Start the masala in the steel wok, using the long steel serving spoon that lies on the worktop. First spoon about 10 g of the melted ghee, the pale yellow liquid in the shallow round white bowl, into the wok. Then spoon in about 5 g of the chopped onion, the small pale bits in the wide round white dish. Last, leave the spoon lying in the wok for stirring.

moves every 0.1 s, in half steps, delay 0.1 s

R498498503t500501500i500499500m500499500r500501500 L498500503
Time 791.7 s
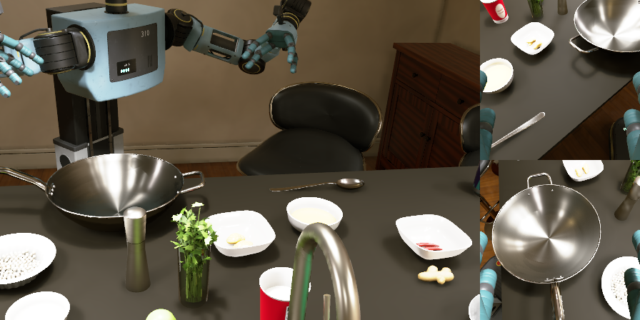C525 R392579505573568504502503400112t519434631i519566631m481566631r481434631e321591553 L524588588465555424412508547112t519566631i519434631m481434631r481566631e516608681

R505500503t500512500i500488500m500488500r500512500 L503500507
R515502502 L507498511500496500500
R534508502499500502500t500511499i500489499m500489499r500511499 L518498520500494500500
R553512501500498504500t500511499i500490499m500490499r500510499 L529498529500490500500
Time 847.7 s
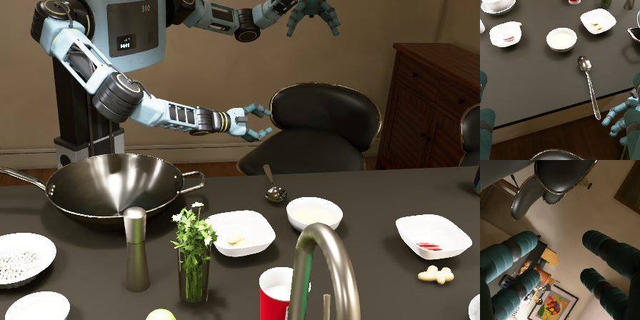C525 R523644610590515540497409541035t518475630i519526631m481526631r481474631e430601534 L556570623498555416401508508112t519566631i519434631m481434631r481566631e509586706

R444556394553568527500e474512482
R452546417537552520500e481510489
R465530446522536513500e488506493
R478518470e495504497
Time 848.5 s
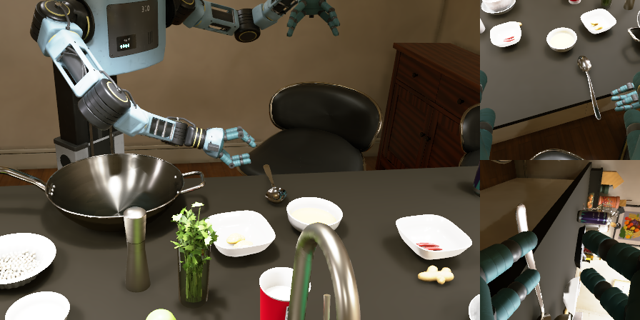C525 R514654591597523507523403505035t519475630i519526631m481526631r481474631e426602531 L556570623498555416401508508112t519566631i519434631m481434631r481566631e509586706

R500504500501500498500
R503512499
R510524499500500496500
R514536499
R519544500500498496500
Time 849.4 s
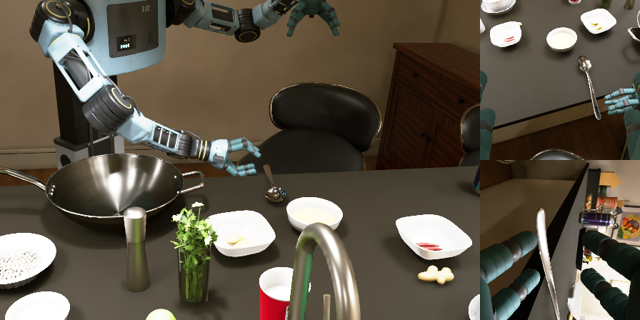C525 R518663591598519507519402505035t518475630i519526631m481526631r481474631e427608537 L556570623498555416401508508112t519566631i519434631m481434631r481566631e509586706

R531516502t500504500i500496500m500496500r500504500
R531512502
R529510501t500501500i500498500m500497500r500502500
R522506502t500507499i500488497m500487497r500513497
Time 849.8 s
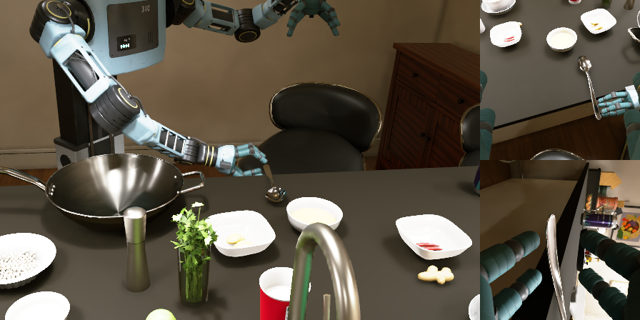C525 R524667591598519507518402505029t518478630i519523631m481523631r481477631e430610543 L556570623498555416401508508112t519566631i519434631m481434631r481566631e509586706

R516504500t500503500i500494499m500494499r500506499
R509502501t500510497i500485495m500484495r500515495
Rt500497501i500505502m500506502r500495502
Rm500508502
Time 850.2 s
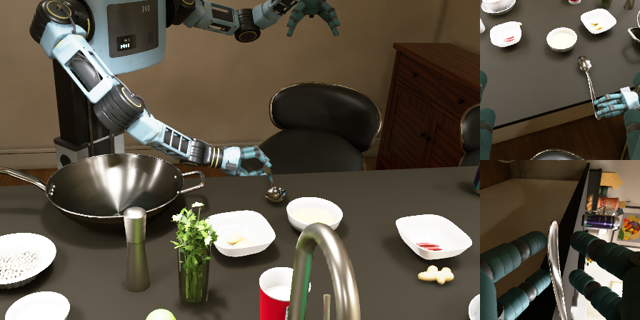C525 R527668591598519507518402505015t519483630i519514629m481514629r481486629e431610545 L556570623498555416401508508112t519566631i519434631m481434631r481566631e509586706

Rt500501502i500501503m500501503r500499503
Rt500503501i500498501m500497501r500503501
Rt500505500i500496500m500495500r500505500
Rt500505500i500495500m500494500r500505500
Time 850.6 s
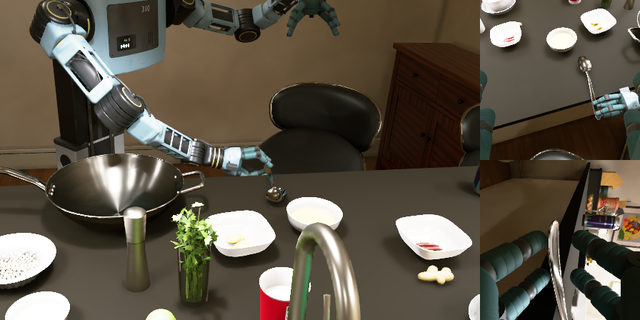C525 R527668591598519507519402505016t518483631i519516631m481515631r481485631e431610545 L556570623498555416401508508112t519566631i519434631m481434631r481566631e509586706

Rt500505500i500495500m500495500r500505500
Rt500505500i500495500m500495500r500505500
Rt500505500i500495500m500495500r500505500
Rt500505500i500495500m500495500r500505500
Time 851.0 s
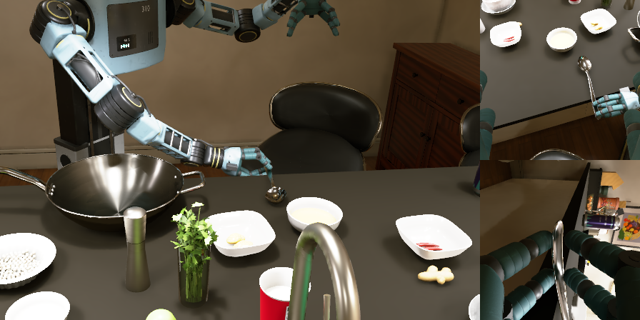C525 R527668591598519507519402505005t518489631i519510631m481510631r481490631e431610545 L556570623498555416401508508112t519566631i519434631m481434631r481566631e509586706

Rt500499500i500495500m500499500r500505500
Rt500504498i500495498m500493497r500505498
Rt500512494i500485492m500481490r500516491
Rt500519490i500475483m500472482r500527482
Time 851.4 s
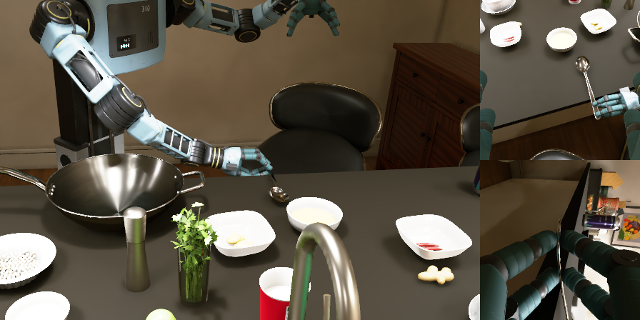C525 R527668591598519507519402505000t518491631i519507631m481508632r481493631e431610545 L556570623498555416401508508112t519566631i519434631m481434631r481566631e509586706

Rt500520489i500472481m500470480r500529480
Ri500473482r500528481
hold
Rt500518490
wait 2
R497496501
R497492501
R496484500
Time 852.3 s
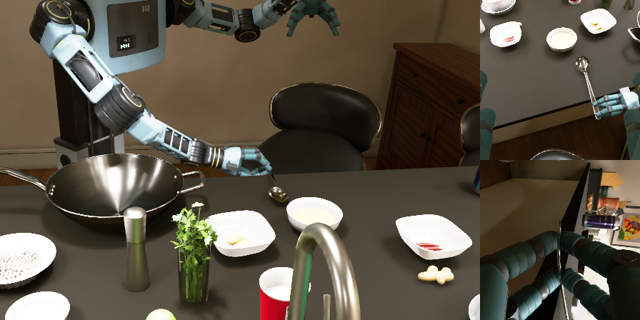C525 R527668591598519507519402505000t519493630i519505630m481507631r481494630e431610545 L556570623498555416401508508112t519566631i519434631m481434631r481566631e509586706

R497474498
R498462496
R500450496e506472475
R503438490502500501500e506464466
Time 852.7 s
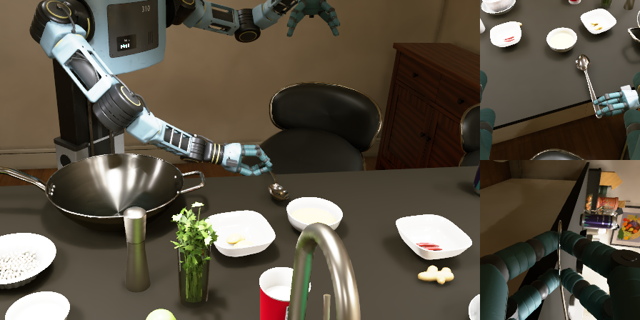C525 R527663591598519507519402505000t519493630i519505630m481506631r481494631e431608542 L556570623498555416401508508112t519566631i519434631m481434631r481566631e509586706

R509428482505500503500e505456461
R516424470510500503500e504454458
R522424455513502505500
R529432440515502507500
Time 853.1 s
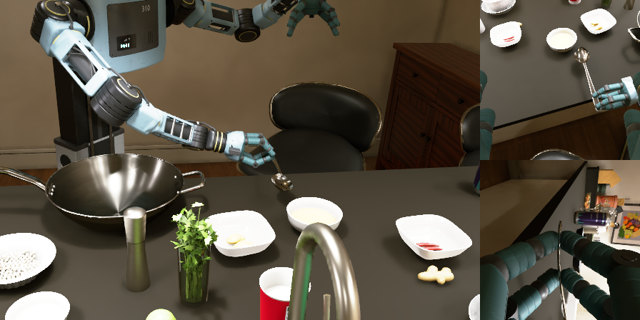C525 R530652587597521508521402501000t519493630i519505630m481506631r481494631e431600535 L556570623498555416401508508112t519566631i519434631m481434631r481566631e508586706

R536438428517502510500
R542448418517502510500e495454462
R546456411520502510500e495458469
R546466411518502509500
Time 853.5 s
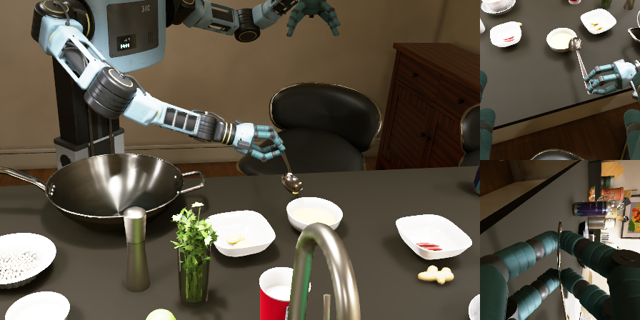C525 R536643575596526509526404490000t519493630i519505630m481506631r481494631e430593528 L556570623498555416401508508112t519566631i519434631m481434631r481566631e509586706

R543472416518502509500
R537480427514502508500
R531482437510502506500
R522488452509502505500
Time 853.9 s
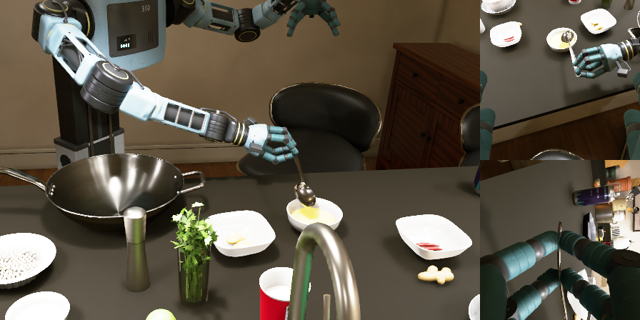C525 R543640563595529511531407481000t519493630i519505630m481506631r481494631e429590526 L556570623498555416401508508112t519566631i519434631m481434631r481566631e508586706

R514490464505502503500
R507494481
hold
hold
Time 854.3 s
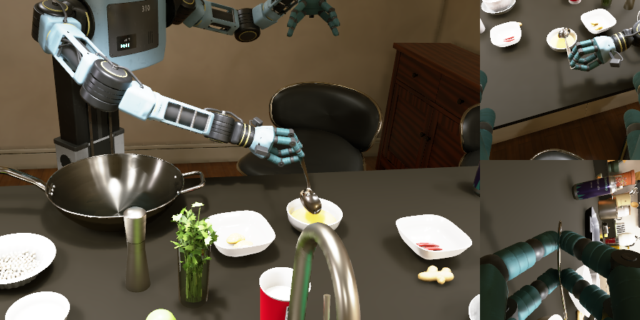C525 R545639558595530511532408479000t519493630i519505630m481506631r481494631e429589525 L556570623498555416401508508112t519566631i519434631m481434631r481566631e508586706

hold
R498502499501500505500
R499506497503500511500
R503514495504498516500
R504522493505498519500
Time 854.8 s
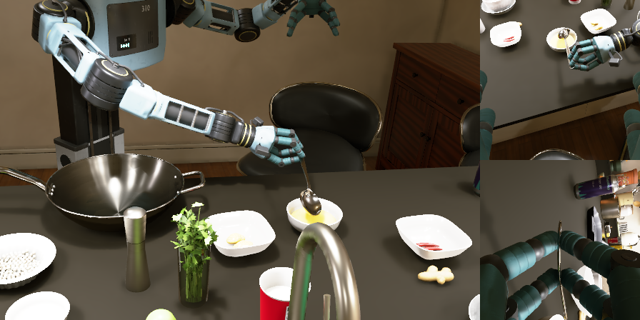C525 R545640558594533511535409478000t519493630i519505630m481506631r481494631e430587526 L556570623498555416401508508112t519566631i519434631m481434631r481566631e508586706

R504528493507498520500
R503530495506500517500
R500528496504500509500
R498524499
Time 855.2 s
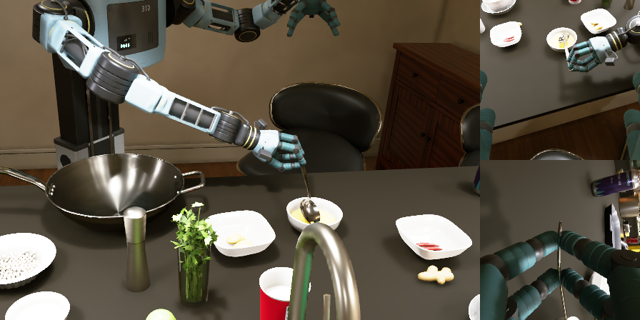C525 R546644557590541513543413475000t519493630i519505630m481506631r481494631e432585527 L556570623498555416401508508112t519566631i519434631m481434631r481566631e508586706

R497516498499502497500
R497510501499502495500
R497506501499504490500
R499504502498506485500e491544511
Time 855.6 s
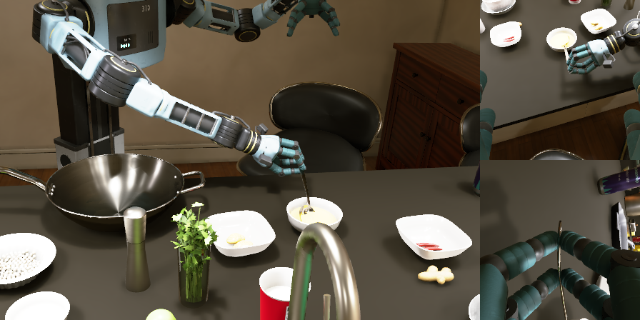C525 R547647557590541513543414474000t519493630i519505630m481506631r481494631e432589529 L556570623498555416401508508112t519566631i519434631m481434631r481566631e508586706

R502506501496508479500
R503506502497510475500
R508508502494514471500
R509510501493516468500
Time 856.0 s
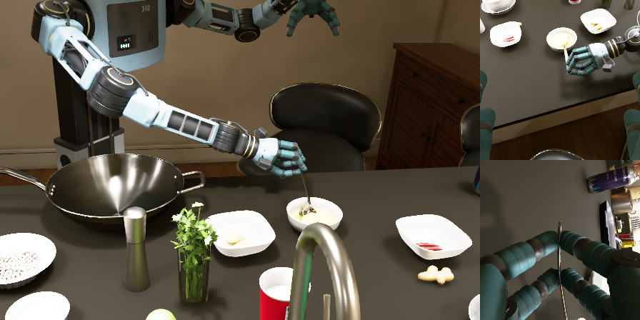C525 R548648557594532509533409474000t519493630i519505630m481506631r481494631e429599532 L556570623498555416401508508112t519566631i519434631m481434631r481566631e508586706

R513512498493516468500
R515514498492516470500
R519514500489514475500
R520512502489510479500
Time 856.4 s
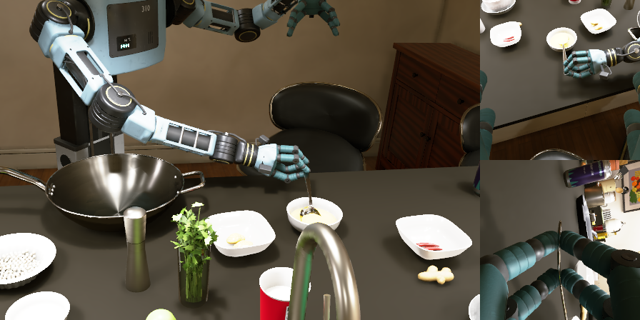C525 R550650557598518500517405475000t519493630i519505630m481506631r481494631e428608539 L556570623498555416401508508112t519566631i519434631m481434631r481566631e508586706

R516512505486506485500
R510510506484504488500
R503510511483502494500
R497508512481502496500
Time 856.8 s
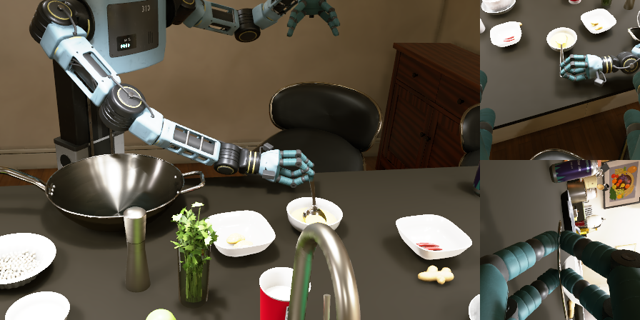C525 R554652557600507495506402483000t519493630i519505630m481506631r481494631e433610550 L556570623498555416401508508112t519566631i519434631m481434631r481566631e509586706

R492502514481502500500 L496498500
R492496516483502501500
R494490517486500501500
R496484519488500500500
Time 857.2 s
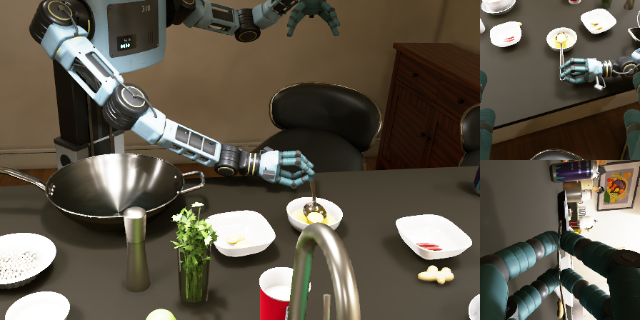C525 R553653560600506493506400492000t519493630i519506630m481506631r481494631e433611551 L556570623498555416401508508112t519566631i519434631m481434631r481566631e509586706

R498480520491500499500
R496478519493500500500
R496480514
R497484510496500500500
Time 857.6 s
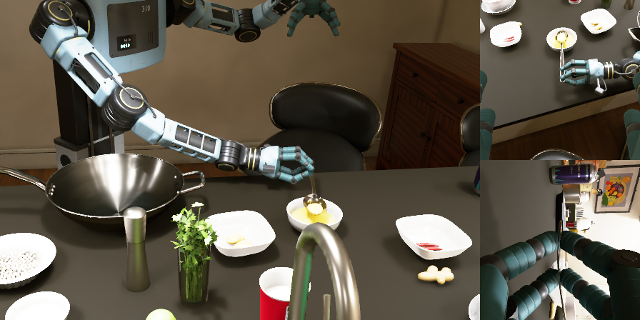C525 R554651562600506493506400496000t519493630i519506630m481506631r481494631e433611551 L556570623498555416401508508112t519566631i519434631m481434631r481566631e509586706

hold
R496494502
hold
hold
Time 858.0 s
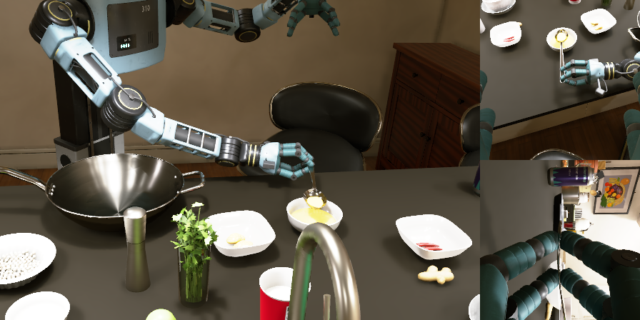C525 R554649563600506493506400498000t519493630i519506630m481506631r481494631e432611550 L556570623498555416401508508112t519566631i519434631m481434631r481566631e509586706

hold
hold
hold
hold
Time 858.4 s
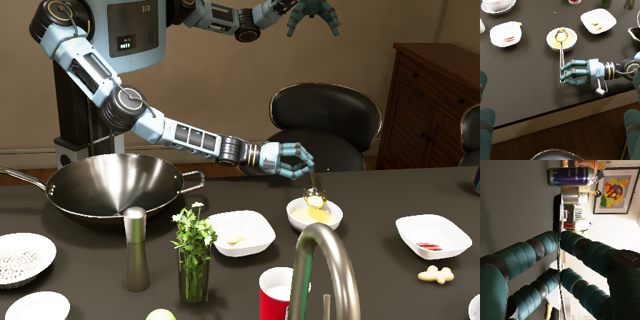C525 R554649564600506493506400498000t519493630i519506630m481506631r481494631e432611550 L556570623498555416401508508112t519566631i519434631m481434631r481566631e509586706

hold
hold
hold
hold
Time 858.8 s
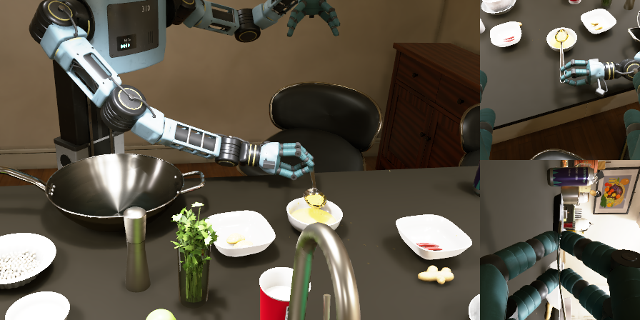C525 R554649564600506493506400498000t519493630i519506630m481506631r481494631e432611550 L556570623498555416401508508112t519566631i519434631m481434631r481566631e509586706

hold
hold
Rt500517491i500472481
hold
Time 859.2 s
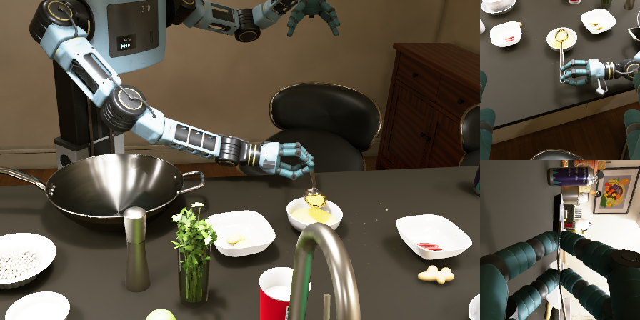C525 R554649564600506493506400498000t519493630i519506630m481506631r481494631e432611550 L556570623498555416401508508112t519566631i519434631m481434631r481566631e509586706

hold
hold
hold
hold
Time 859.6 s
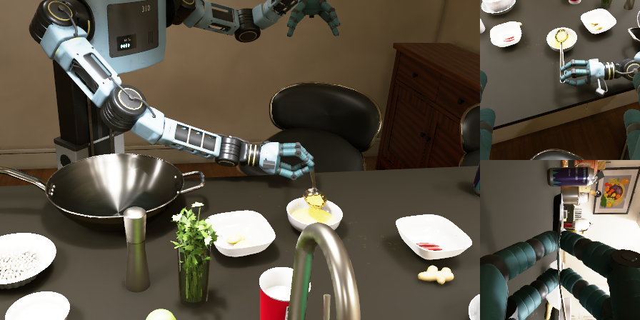C525 R554649564600506493506400498000t519493630i519506630m481506631r481494631e432611550 L556570623498555416401508508112t519566631i519434631m481434631r481566631e509586706

hold
hold
hold
hold
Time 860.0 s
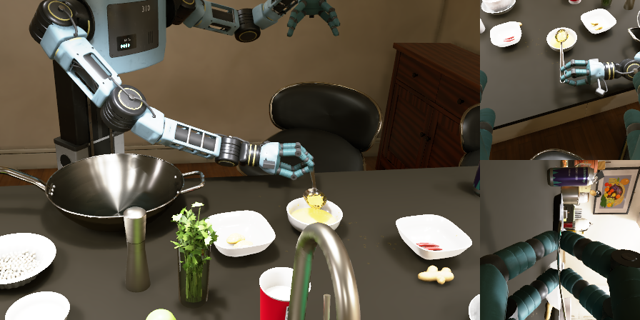C525 R554649564600506493506400498000t519493630i519505630m481506631r481494631e432611550 L556570623498555416401508508112t519566631i519434631m481434631r481566631e509586706

hold
hold
hold
hold
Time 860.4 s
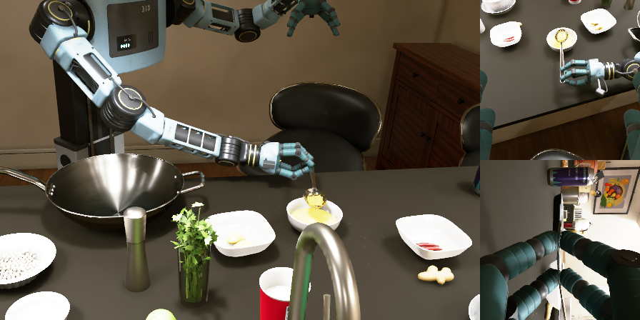C525 R554649564600506493506400498000t519493630i519505630m481506631r481494631e432611550 L556570623498555416401508508112t519566631i519434631m481434631r481566631e509586706

hold
hold
hold
hold
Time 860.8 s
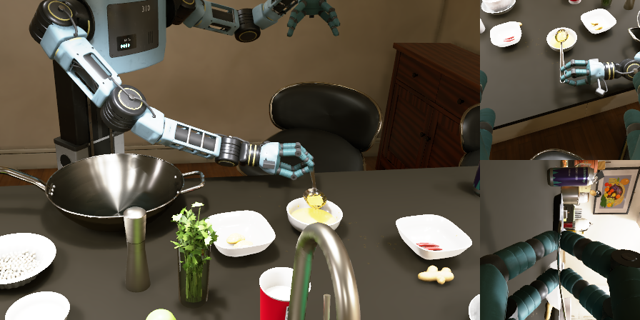C525 R554649564600506493506400498000t519493630i519505630m481506631r481494631e432611550 L556570623498555416401508508112t519566631i519434631m481434631r481566631e509586706

hold
hold
hold
hold
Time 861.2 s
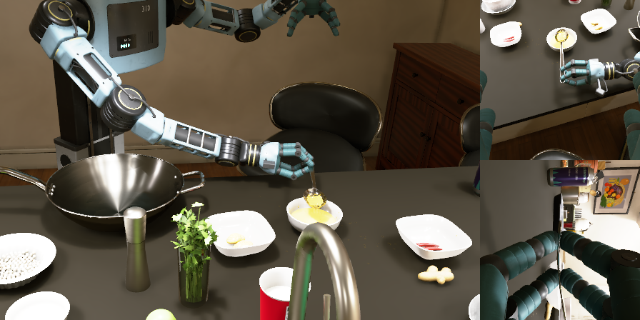C525 R554649564600506493506400498000t519493630i519505630m481506631r481494631e432611550 L556570623498555416401508508112t519566631i519434631m481434631r481566631e509586706

hold
hold
hold
hold
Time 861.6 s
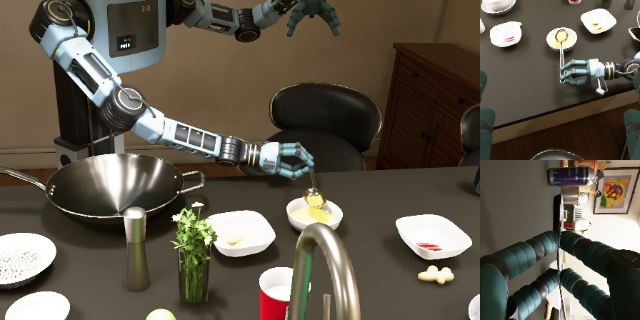C525 R554649564600506493506400498000t519493630i519505630m481506631r481494631e432611550 L556570623498555416401508508112t519566631i519434631m481434631r481566631e509586706

hold
hold
hold
hold
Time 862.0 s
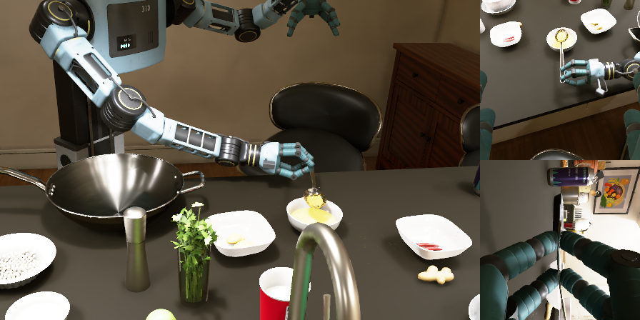C525 R554649564600506493506400498000t519493630i519505630m481506631r481494631e432611550 L556570623498555416401508508112t519566631i519434631m481434631r481566631e509586706

hold
hold
Rr501529480
hold
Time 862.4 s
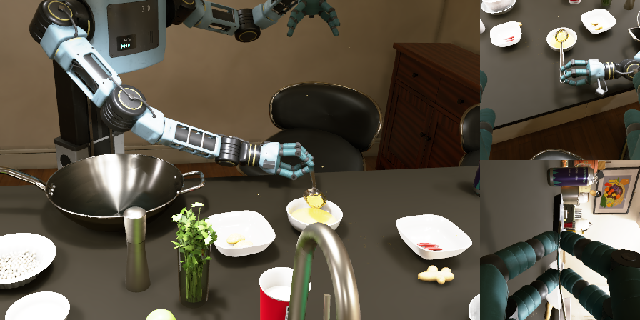C525 R554649564600506493506400498000t519493630i519505630m481506631r481494631e432611550 L556570623498555416401508508112t519566631i519434631m481434631r481566631e509586706

hold
hold
hold
hold
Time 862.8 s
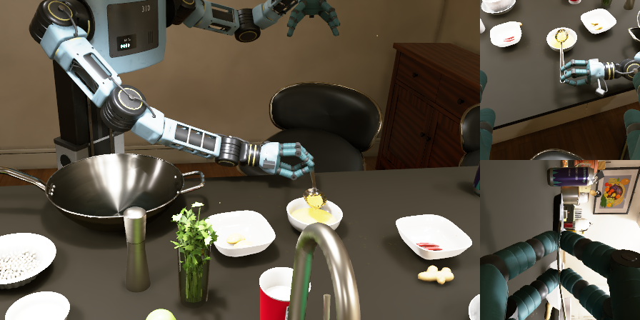C525 R554649564600506493506400498000t519493630i519506630m481506631r481494631e432611550 L556570623498555416401508508112t519566631i519434631m481434631r481566631e509586706

hold
hold
hold
hold
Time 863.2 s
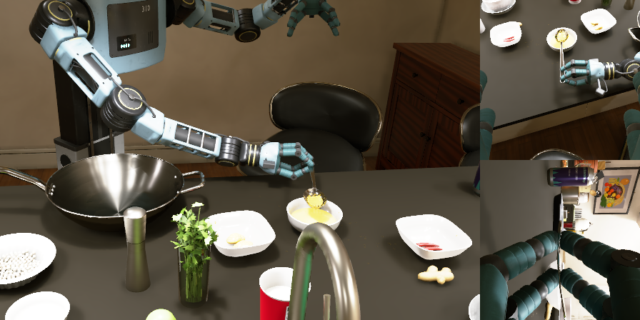C525 R554649564600506493506400498000t519493630i519505630m481506631r481494631e432611550 L556570623498555416401508508112t519566631i519434631m481434631r481566631e509586706

hold
hold
hold
hold
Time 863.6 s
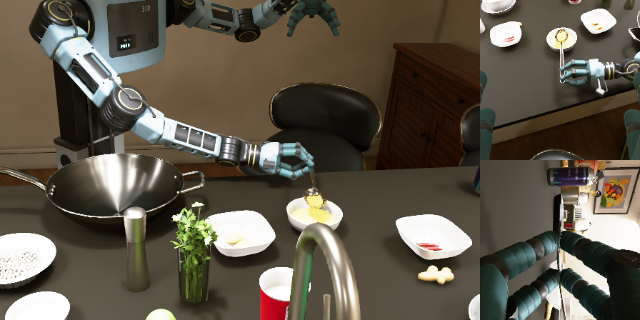C525 R554649564600506493506400498000t519493630i519505630m481506631r481494631e432611550 L556570623498555416401508508112t519566631i519434631m481434631r481566631e509586706

hold
hold
hold
hold
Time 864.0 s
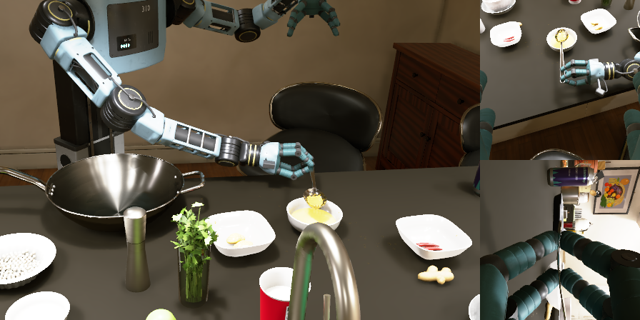C525 R554649564600506493506400498000t519493630i519505630m481506631r481494631e432611550 L556570623498555416401508508112t519566631i519434631m481434631r481566631e509586706

hold
hold
hold
R493492500
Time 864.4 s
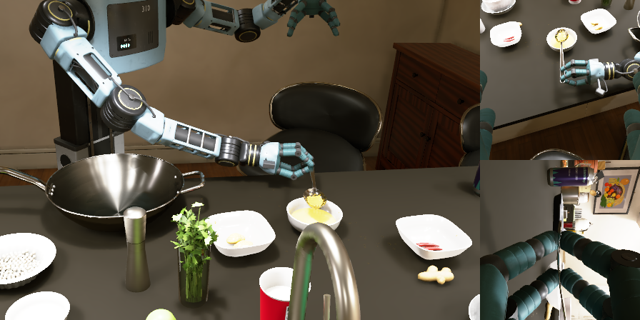C525 R554649564600506493506400498000t519493630i519505630m481506631r481494631e432611550 L556570623498555416401508508112t519566631i519434631m481434631r481566631e509586706

R491486499498504499500
R488478500498506499500
R485472498498510499500
R479464499498516499500
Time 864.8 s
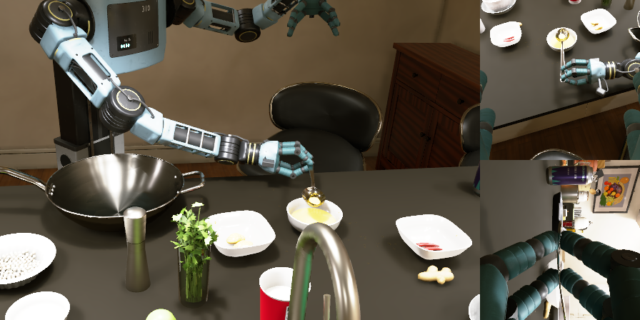C525 R553647564599506491506400498000t519493630i519505630m481506631r481494631e431612548 L556570623498555416401508508112t519566631i519434631m481434631r481566631e509586706

R474456496497520498500
R468448495497528498500
R464446490497532498500
R457444486498538499500
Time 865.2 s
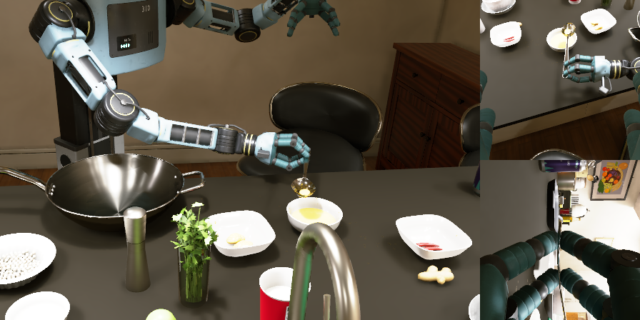C525 R549641563598505479505400499000t519493630i519506630m481506631r481494631e427614547 L556570623498555416401508508112t519566631i519434631m481434631r481566631e509586706

R454446479498542499500
R448452474498548499500
R443458466498550499500
R438464460498552499500t499516492i501472480m501472481r501529479e498512520
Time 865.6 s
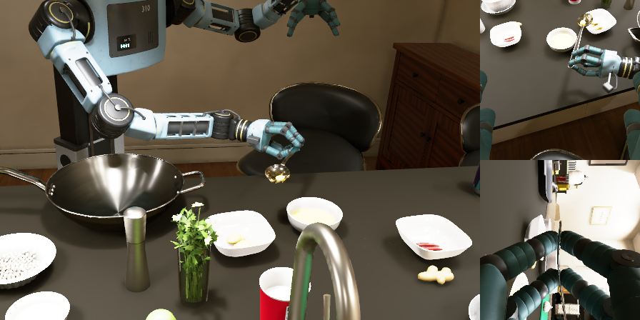C525 R542633559590505457505400498000t519493630i519506630m481506631r481494631e425617548 L556570623498555416401508508112t519566631i519434631m481434631r481566631e509586706

R433470455498552499500e497510517
R428476450498552499500e496510514
R424482445499552497500e492512514
R418490442501552498500e489514510
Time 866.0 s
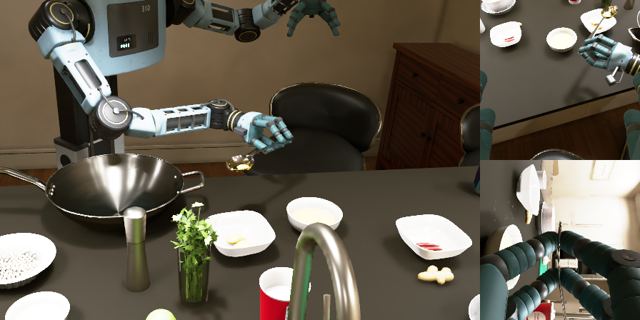C525 R531628552575505434504400497000t518493630i519505630m481506631r481494630e423619550 L556570623498555416401508508112t519566631i519434631m481434631r481566631e509586706

R415496440502550497500e484514507
R412500440503548495500e480514502
R412502440505544491500
R411502442507542488500
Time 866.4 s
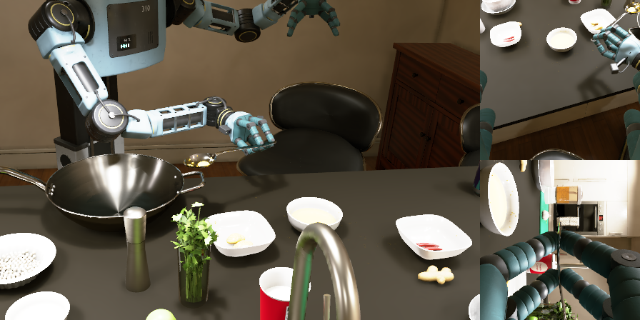C525 R518628542556506417502400494000t518493630i519505630m481506631r481494630e420621550 L556570623498555416401508508112t519566631i519434631m481434631r481566631e509586706

R413504443508538484500
R415502447510534480500
R419500452511530474500
R424496456513526466500
